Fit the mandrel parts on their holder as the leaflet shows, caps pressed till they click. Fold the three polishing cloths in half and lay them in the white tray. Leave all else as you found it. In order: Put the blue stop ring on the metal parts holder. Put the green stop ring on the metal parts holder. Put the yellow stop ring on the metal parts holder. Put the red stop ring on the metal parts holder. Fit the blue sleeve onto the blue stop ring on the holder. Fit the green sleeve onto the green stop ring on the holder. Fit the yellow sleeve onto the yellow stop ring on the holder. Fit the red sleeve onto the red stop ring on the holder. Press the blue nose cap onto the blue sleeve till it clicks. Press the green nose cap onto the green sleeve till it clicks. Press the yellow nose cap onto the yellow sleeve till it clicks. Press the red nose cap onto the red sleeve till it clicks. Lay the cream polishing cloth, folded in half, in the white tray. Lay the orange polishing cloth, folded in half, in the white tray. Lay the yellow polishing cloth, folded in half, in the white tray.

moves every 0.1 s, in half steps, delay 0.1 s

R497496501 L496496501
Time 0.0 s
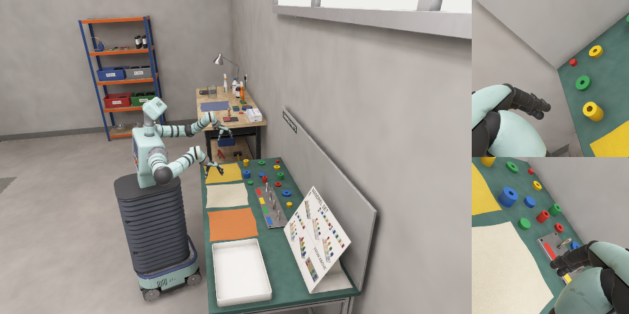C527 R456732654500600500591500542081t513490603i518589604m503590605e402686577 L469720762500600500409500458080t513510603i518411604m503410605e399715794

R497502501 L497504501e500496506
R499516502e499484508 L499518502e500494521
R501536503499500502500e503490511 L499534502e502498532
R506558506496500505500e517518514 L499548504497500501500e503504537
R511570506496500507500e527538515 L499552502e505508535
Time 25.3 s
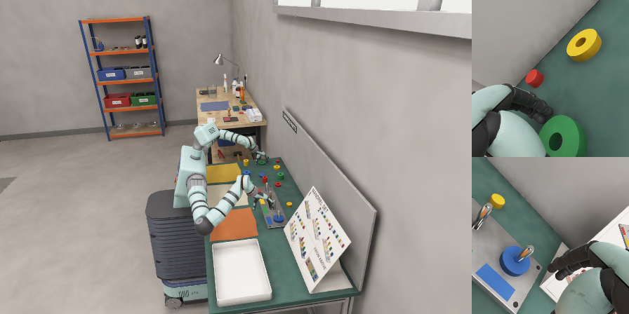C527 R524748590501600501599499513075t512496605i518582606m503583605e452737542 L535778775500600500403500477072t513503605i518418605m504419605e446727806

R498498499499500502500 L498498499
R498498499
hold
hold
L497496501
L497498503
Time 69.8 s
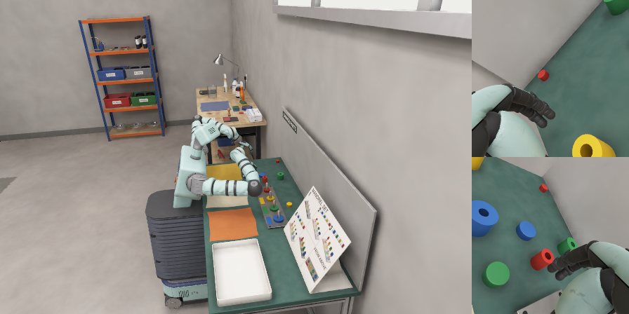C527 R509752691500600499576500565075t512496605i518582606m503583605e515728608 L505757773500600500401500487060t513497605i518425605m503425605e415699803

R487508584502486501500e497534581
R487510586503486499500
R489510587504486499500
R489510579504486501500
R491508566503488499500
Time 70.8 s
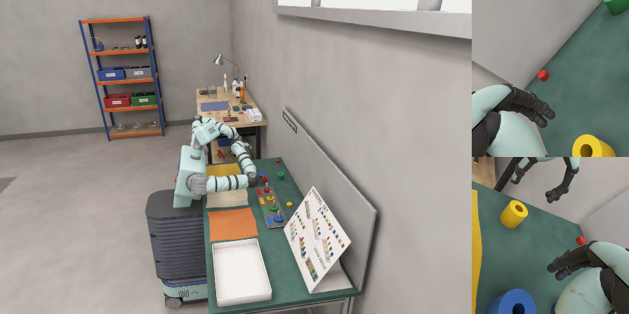C527 R504758729500600500560501580075t512496605i518582606m503583605e511736642 L505757773500600500401500487060t513497605i518425605m503425605e416699803

hold
hold
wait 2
R501496496e498510499
L499496496
hold
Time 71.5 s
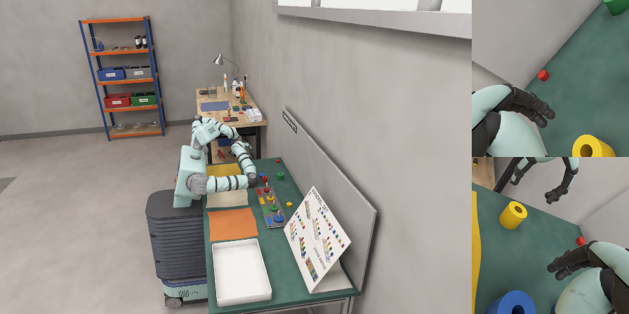C527 R505758729500600500560500580075t512496605i518582606m503583605e511737642 L505757773500600500401500487060t513497605i518425605m503425605e416699803

hold
R499498497
R499504496
R499512496
R499522496
R499530496
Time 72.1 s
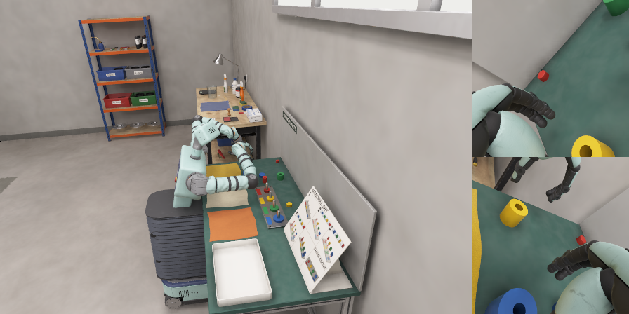C527 R505759729500600500560500580075t512496605i518582606m503583605e511738641 L505757773500600500401500487060t513497605i518425605m503425605e416699803

R497538495
R499540496499500497500
R499538497
R499532497
R499524497
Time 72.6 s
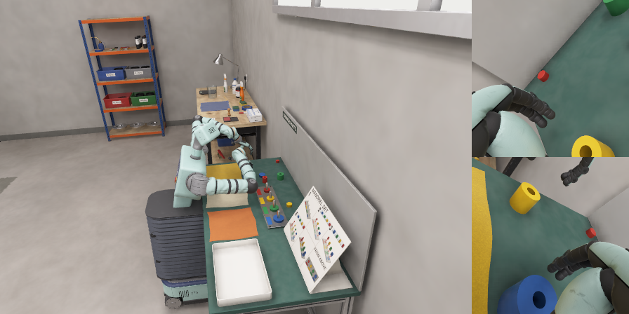C527 R505770728501600500560500580075t512496605i518582606m503583605e510745640 L505757773500600500401500487060t513497605i518425605m503425605e416699803

R499516497
R497506497
hold
hold
Rt501502500i500499500m500498500
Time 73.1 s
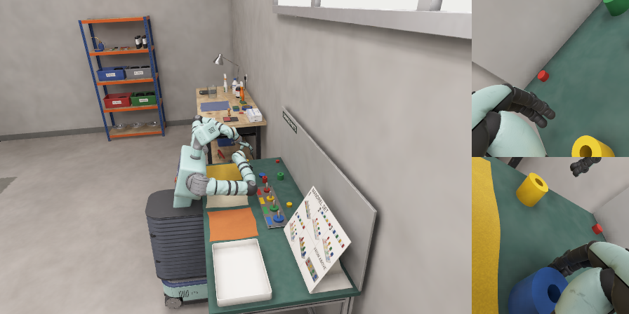C527 R505774728501600500560500580074t512496605i518582606m503583605e509748639 L505757773500600500401500487060t513497605i518425605m503425605e416699803

Rt501505500i500497500m500495500
hold
Rt500504500i500497500m500495500
Rt500504500i500497500m500495500
Rt500504500m500495500
Rt500504500i500497500m500495500
Rt500504500m500495500
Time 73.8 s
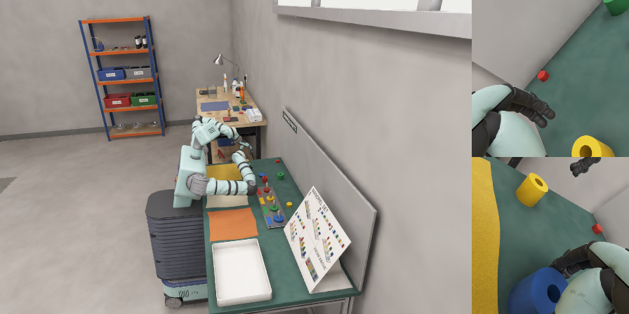C527 R505774728501600500560500580061t513503605i518577606m503575605e509748639 L505757773500600500401500487060t513497605i518425605m503425605e416699803

Rt500504500i500497500m500495500
Rt500504500m500495500
Rt500504500i500498500m500495500
Rt500504500i500497500m500498500
Rt500499500m500500499
hold
Ri500497500
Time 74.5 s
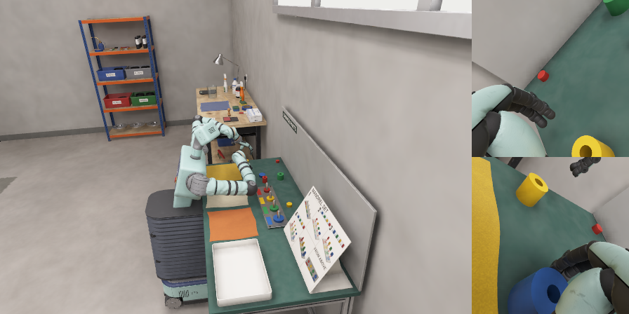C527 R505774728501600500560500580050t513508605i518572606m503569605e509748639 L505757773500600500401500487060t513497605i518425605m503425605e416699803

hold
Ri500497500m500500501
Ri500497500
Ri500501500
Rt500507499i500497499m500498499
Rt500515499i500492499m500495499
Rt501520497i500487498m500493498
hold
Rt501520497i499486498m501491499
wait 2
R498482499
R499466497
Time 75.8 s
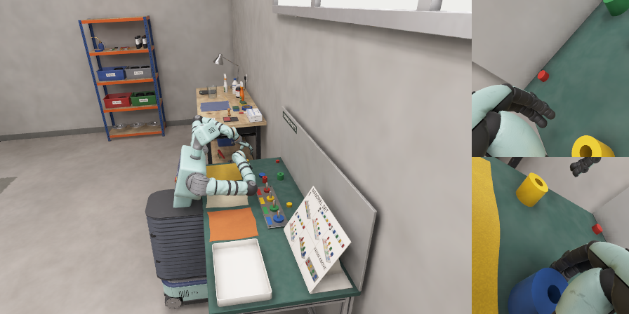C527 R505774728501600500560500580045t513510605i518568605m504567606e509748639 L505757773500600500401500487060t513497605i518425605m503425605e416699803

R499448497
R500434494
R502430480502502501500
R509436461500508500500
R516454438500514500500e516474457 L497496497
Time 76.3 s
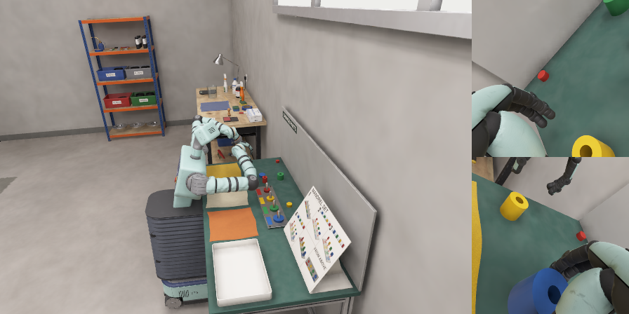C527 R506759726500600500561499579045t513510605i518568605m504567606e511739639 L505757773500600500401500487060t513497605i518425605m503425605e416699803

R520474420500520500500
R522484413499522502500
R522486413499522502500
R522488413499522502500
R522488413498522499500e501488425
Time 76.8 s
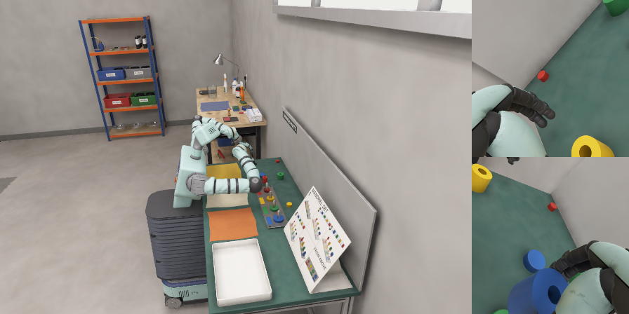C527 R512753704500600501575499567045t513510605i518568605m504567606e515732622 L505757773500600500401500487060t513497605i518425605m503425605e416699803

R522486413498522499500
R523488411499520502500
R525490411499520502500
R526490412497522501500
R528490412497522501500e479494424
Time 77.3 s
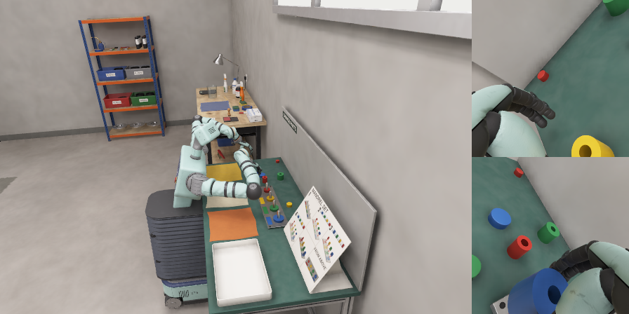C527 R518751680500600502586499551045t513510605i518568605m504567606e513728599 L505757773500600500401500487060t513497605i518425605m503425605e416699803

R528492412498520499500e472502424
R528496412498520499500e468502424
R530496413499520502500
R532498414499518502500
R533498416498518499500
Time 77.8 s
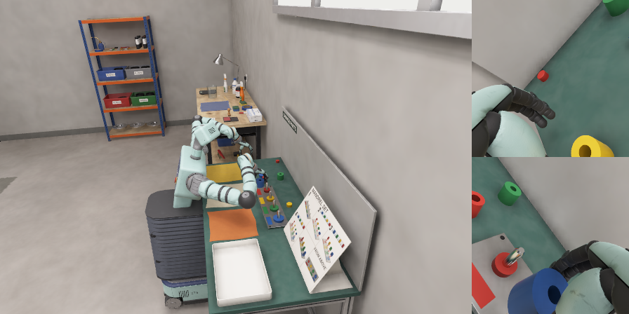C527 R526750657499600501594500534045t513510605i518568605m504567606e504727578 L505757773500600500401500487060t513497605i518425605m503425605e416699803

R533500416498518499500
R533502416498518499500e455504450
R533502416498518499500e455506452
R535500417500518500500e453498455
R535500419500518500500e457496463
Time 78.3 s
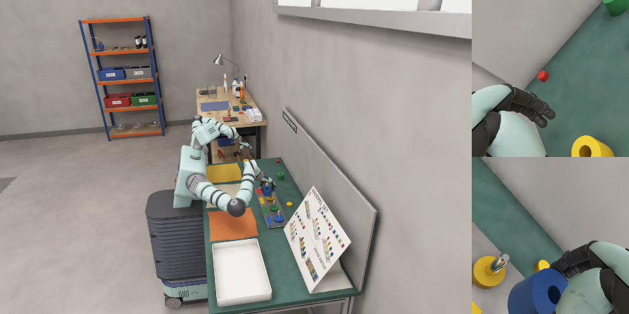C527 R536751634500600501598500518045t513510605i518568605m504567606e491726562 L505757773500600500401500487060t513497605i518425605m503425605e416699803

R533500418498518499500e460496468
R533500418498518499500
R533498418500518500500
R530500428500516500500
R524500438499514497500
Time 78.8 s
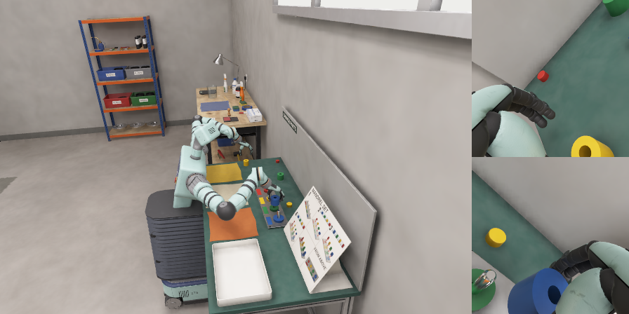C527 R545752612499600501600501501045t513510605i518568605m504567606e479724553 L505757773500600500401500487060t513497605i518425605m503425605e416699803

R517498453499512497500
R512498468498508499500
R506496483
hold
hold
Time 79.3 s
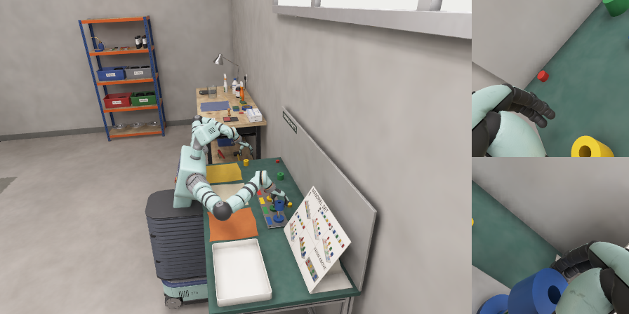C527 R549752602500600500600500494045t513510605i518568605m504567606e474722550 L505757772500600500401500487060t513497605i518425605m503425605e416699803

hold
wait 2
R497498503
hold
Rt502520497m500492498
hold
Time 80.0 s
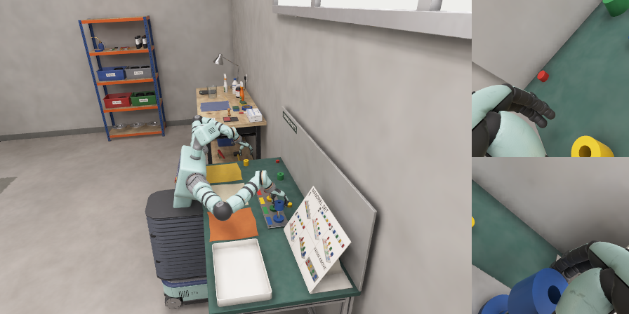C527 R549752603500600500600500494045t513510605i518568605m504567606e475722550 L505757773500600500401500487060t513497605i518425605m503425605e416699803

hold
R496498499
R494502498497500501500
R495506496496500501500
R497506497496500501500
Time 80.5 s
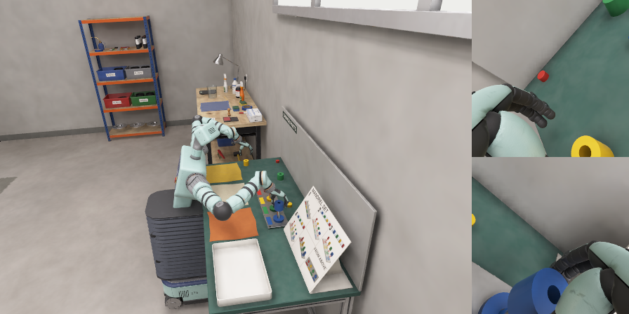C527 R549753602499600499600501494045t514510605i518568605m503567605e475722550 L505757772500600500401500487060t513497605i518425605m503425605e416699803

R496506499
R496506499
R496508499
R498508499
R498506499
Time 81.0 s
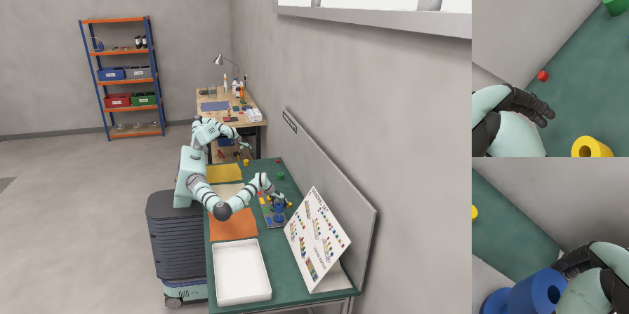C527 R548756602499600497600501494045t514510605i518568605m503567605e474723550 L505757772500600500401500487060t513497605i518425605m503425605e416699803

R498506499
R497508501
R497508501t500520496
R498506499
R498506499
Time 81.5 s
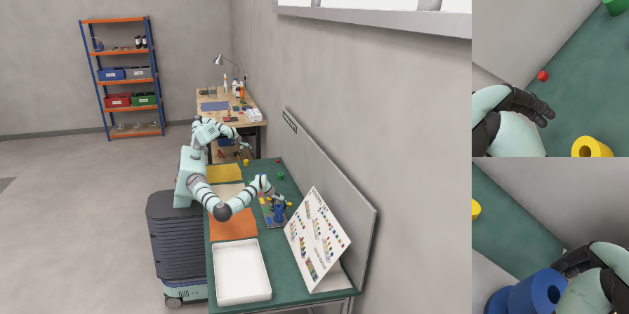C527 R548759602499600498600501494045t514510605i518567605m503567605e474724550 L505757772500600500401500487060t513497605i518425605m503425605e416699803

R498508499
R496508499
R496506499
R498506499
R497508501
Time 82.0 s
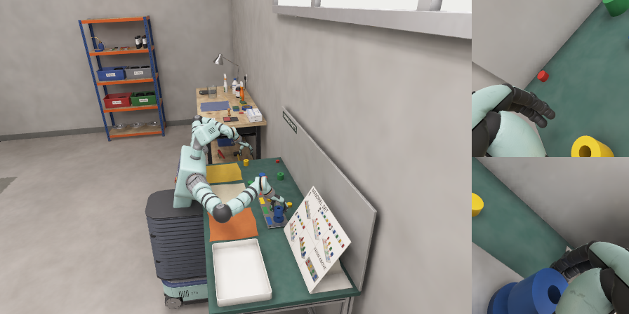C527 R548762602499600498600501494045t513510604i518567605m503567605e474725550 L505757772500600500401500487060t513497605i518425605m503425605e416699803

R497508501
R498506499
R498506499
R498508499
R497508501
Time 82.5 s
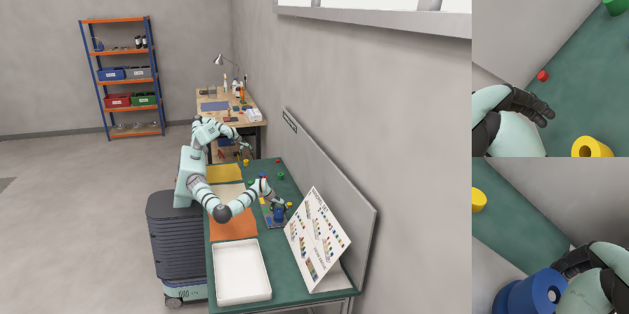C527 R548765602499600498600501494045t513510604i518567605m503567605e474726550 L505757772500600500401500487060t513497605i518425605m503425605e416699803

R497506501
R498506499
R498504499
hold
hold
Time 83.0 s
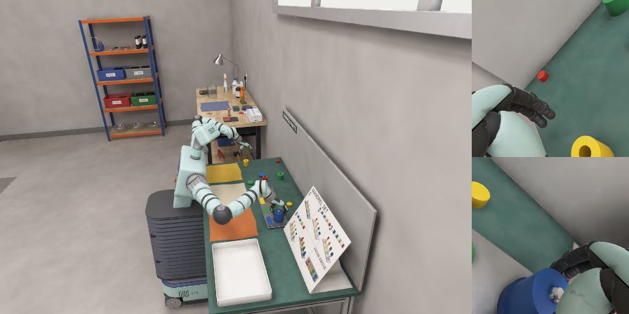C527 R548768602499600498600501494045t513510604i517567605m503567605e474728550 L505757772500600500401500487060t513497605i518425605m503425605e416699803

hold
Rt500510499i500494499m500496499
Rt499500500i500499500m500499500
Rt500499500i500501500m500501500
Rt500499500i500502500m500502500
Rt500499500i500503500m500503500
Rt500498500i500503500m500503500
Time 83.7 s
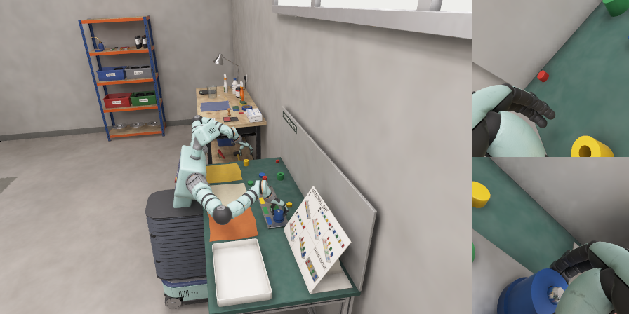C527 R548768602499600498600501494049t513508604i518569605m503569605e474728550 L505757772500600500401500487060t513497605i518425605m503425605e416699803

Rt500492500i500508500m500508500
R498498499t500491500i500509500m500510500
Rt500493500
hold
Rm501501500
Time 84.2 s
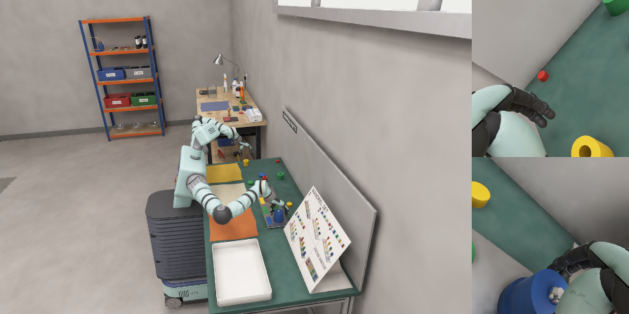C527 R548768602499600498600501494068t513499604i518579605m503579605e474728550 L505757773500600500401500487060t513497605i518425605m503425605e416699803

hold
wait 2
R498490499
R498476499
R497456501
R497440501
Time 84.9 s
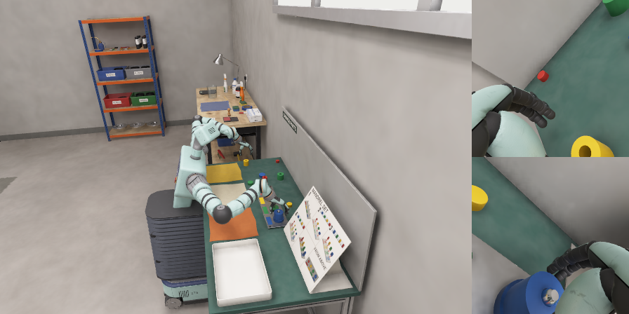C527 R548764602499600498600501494069t513498604i518580605m504579605e474727550 L505757772500600500401500487060t513497605i518425605m503425605e416699803

R498440518500498500500
R502454547500492500500
R507470570500486500500
R509484583500484500500
R507492588501482498500
